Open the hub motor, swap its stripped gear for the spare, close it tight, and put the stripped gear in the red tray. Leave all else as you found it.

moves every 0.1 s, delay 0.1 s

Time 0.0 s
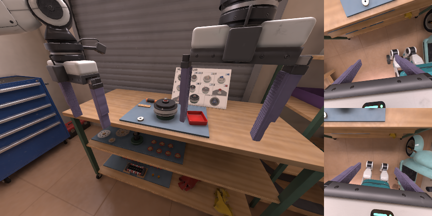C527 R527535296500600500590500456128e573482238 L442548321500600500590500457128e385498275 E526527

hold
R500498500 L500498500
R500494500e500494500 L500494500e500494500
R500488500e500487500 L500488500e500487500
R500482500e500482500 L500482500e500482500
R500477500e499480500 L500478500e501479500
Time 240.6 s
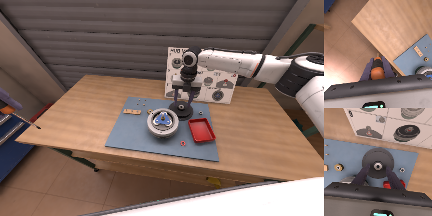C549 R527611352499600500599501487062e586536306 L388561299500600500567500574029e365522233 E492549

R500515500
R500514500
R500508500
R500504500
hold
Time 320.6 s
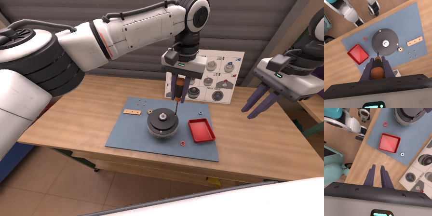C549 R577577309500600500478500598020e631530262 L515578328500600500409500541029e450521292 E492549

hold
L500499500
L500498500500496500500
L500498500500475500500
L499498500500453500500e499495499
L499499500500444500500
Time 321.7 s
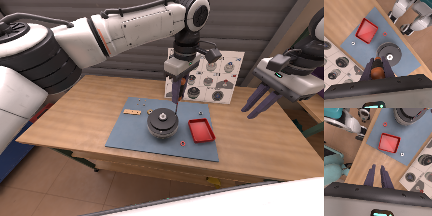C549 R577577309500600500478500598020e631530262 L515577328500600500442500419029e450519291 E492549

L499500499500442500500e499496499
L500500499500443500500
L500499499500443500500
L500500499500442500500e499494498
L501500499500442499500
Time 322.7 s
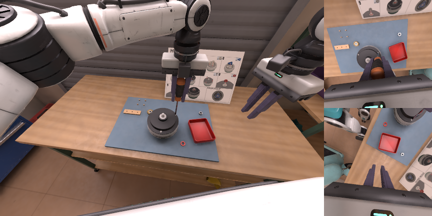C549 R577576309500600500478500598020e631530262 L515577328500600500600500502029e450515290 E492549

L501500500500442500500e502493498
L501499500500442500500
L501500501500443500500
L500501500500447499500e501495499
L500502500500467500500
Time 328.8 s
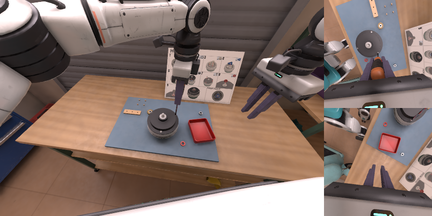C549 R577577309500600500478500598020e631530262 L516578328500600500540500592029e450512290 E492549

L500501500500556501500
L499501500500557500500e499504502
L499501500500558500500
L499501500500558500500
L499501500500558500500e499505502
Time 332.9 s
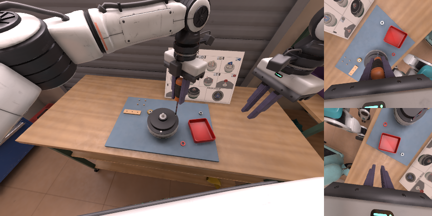C549 R577576309500600500478500598020e631530262 L515577328500600500573500432029e450516291 E492549

L500500500500442499500
L501499500500442499500
L501500500500443500500e502494498
L501500500500443500500
L501500500500442500500
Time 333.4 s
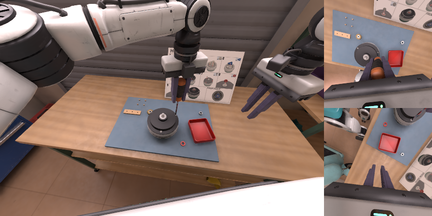C549 R577577309500600500478500598020e631530262 L515577328500600500594500535029e450514290 E492549

L500501500500442499500e502494499
L500501501500446499500
L500501500500467500500
L500501500500493500500
L500501500500523500500
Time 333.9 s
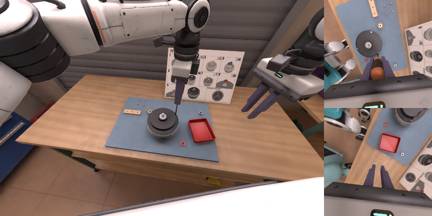C549 R577577309500600500478500598020e631530262 L516578328500600500526500597029e451512289 E492549

L500501499500547500500e499505502
L500501499500556501500
L499501500500558500500e498503501
L499501500500558500500
L499501500500557500500
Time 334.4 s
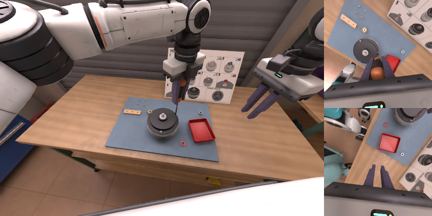C549 R577577309500600500478500598020e631530262 L515578328500600500592500538029e450514290 E492549

L500501500500557501500
L499501501500558500500e500504502
L499501501500558500500
L500501501500558500500
L500501501500558500500e500504501
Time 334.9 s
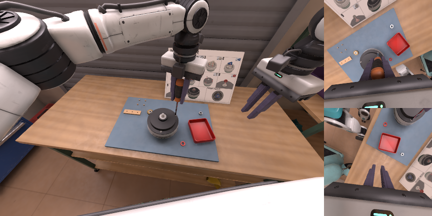C549 R577577309500600500478500598020e631530262 L515578328500600500582500443029e450517291 E492549

L500501501500557500500
L500501501501557500500
L500501501501558500500e500502501
L500501501500558500500
L501501501500558500500
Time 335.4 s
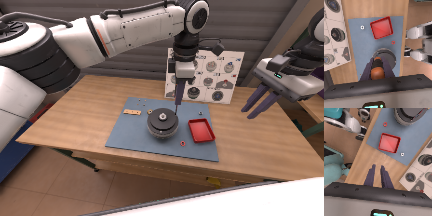C549 R577577309500600500478500598020e631530262 L515578328500600500486500401029e450519291 E492549

L501501501500558500500e503503501
L501501500500558500500
L501501500500558500500
L501501500500557500500e500502500
L501501500500557500500
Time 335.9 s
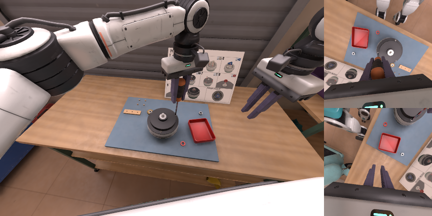C549 R577577309500600500478500598020e631530262 L515578328500600500405500469029e450521292 E492549

L501501500500554500500
L501501500500534500500
L500501500
hold
L500501500500500500500
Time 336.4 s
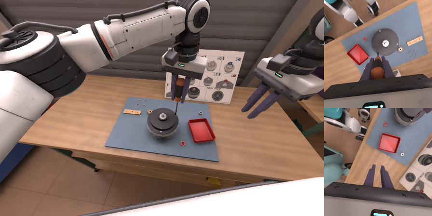C549 R577576309500600500478500598020e631530262 L516578328500600500409500541029e451522292 E492549

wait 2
L500499500
L500498500500496500500
L500498500500475500500e500494499
L500498500500453500500
L499499500500444500500
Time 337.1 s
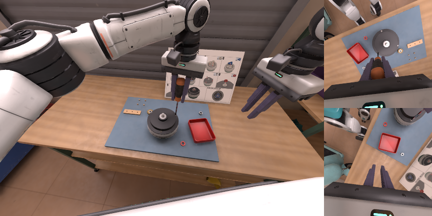C549 R577576309500600500478500598020e631530262 L515578328500600500403500526029e451521291 E492549

L499500500500442500500e500498500
L499500500500442500500
L500499500500443500500e498495498
L500500499500443500500
L499500499500442500500
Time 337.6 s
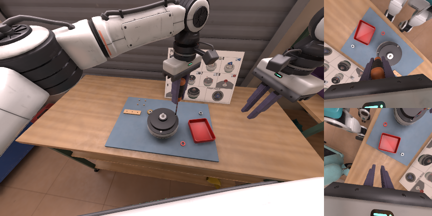C549 R577577309500600500478500598020e631530262 L515577328500600500433500426029e450519291 E492549

L499500499500442500500e498496499
L500499499500442500500
L500499499500442500500
L500500499500443499500e499497500
L500500500500443499500
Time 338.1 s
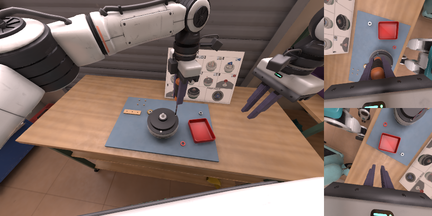C549 R577577309499600500478500598020e631530262 L515577328500600500537500407029e450518291 E492549

L501500500500442500500e501495498
L501500499500442500500
L501499499500442500500e501494498
L501499500500442499500
L501500500500443499500
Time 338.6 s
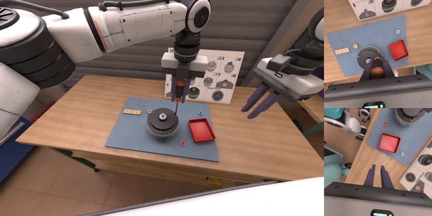C549 R577577309500600500478500598020e631530262 L515577327500600500600500492029e450515290 E492549

L500500500500443500500e501494498
L500500500500442500500
L501500501500442499500e501493498
L501501501500447499500
L500501501500467500500
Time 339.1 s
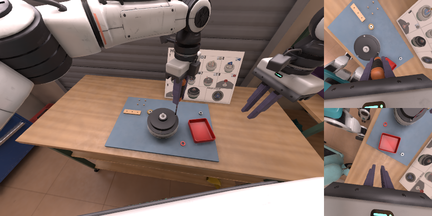C549 R577576309500600500478500598020e631530262 L516578328500600500543500590029e451512289 E492549

L500502500500492500500
L500501499501521500500
L500501499500543500500
L500501500500552500500e500504502
L499501500500553500500
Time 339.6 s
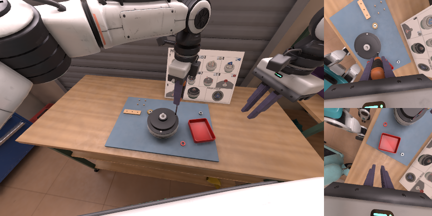C549 R577576309500600500478500598020e631530262 L516578328500600500556500583029e451513290 E492549

L499501500500553500500
L500501500500553500500e500505502
L500501500500553500500
L500501500500554500500
L499501501500554500500e501504502
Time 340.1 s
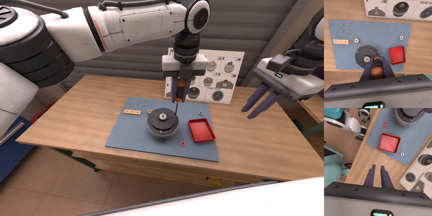C549 R577577309500600500478500598020e631530262 L515578327500600500600500496029e450515291 E492549

L500501501500553500500
L500501501500553500500
L500501501500554500500e500503501
L500501501500554500500
L500501501501554500500
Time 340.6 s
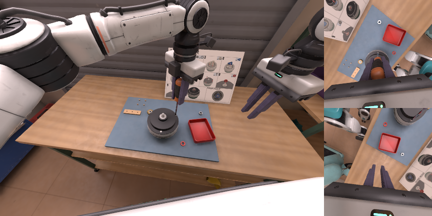C549 R577577309500600500478500598020e631530262 L515578328500600500539500408029e450518291 E492549

L500501501501554500500e499503501
L500501501500555500500
L501501501500555500500
L501501501500552500500e501501500
L501501500500533500500
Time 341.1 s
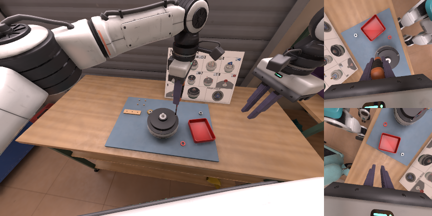C549 R577577309500600500478500598020e631530262 L515578328500600500452500412029e450520291 E492549

L500501500501513500500
hold
hold
L500501500500499500500
L500499500500495500500
